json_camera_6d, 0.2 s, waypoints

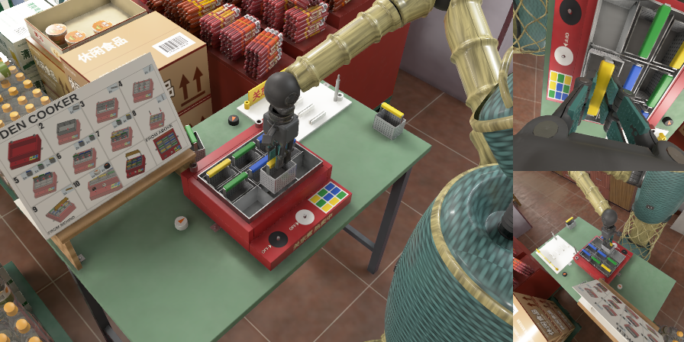R 62 -38 1399, 0 67 74, -70 -53 48, 16. Base. Camera 1233, 0 -66 -75
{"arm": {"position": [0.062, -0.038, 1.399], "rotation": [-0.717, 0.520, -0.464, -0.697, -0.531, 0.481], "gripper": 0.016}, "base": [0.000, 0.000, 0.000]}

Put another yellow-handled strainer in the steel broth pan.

{"arm": {"position": [0.062, -0.011, 1.430], "rotation": [-0.717, 0.524, -0.460, -0.697, -0.536, 0.476], "gripper": 0.000}, "base": [0.000, 0.000, -0.001]}
